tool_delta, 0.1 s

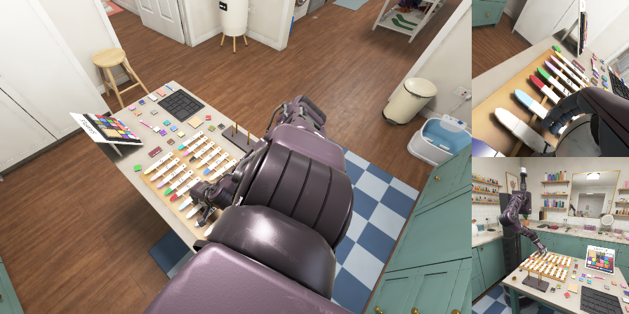R -118 679 273, -5 100 -2, -73 -3 68, 29, tips 13 18 105, 20 60 106, 5 61 105, -8 34 55, -18 33 50. Base. Head -64 56. Camera 706, 0 83 56, 100 0 0

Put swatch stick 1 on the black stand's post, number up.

R500500500500500500494t500507499i500496499m500494499r500500499l500500500 B500500500 E500500
